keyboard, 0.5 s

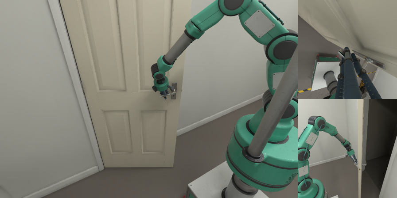R 117 656 1064, 22 87 43, -10 -42 90, 25. Camera 1647, -1 54 84, 100 1 0

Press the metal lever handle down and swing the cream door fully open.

> a23 r15 s112 i1 e10 j11 x25
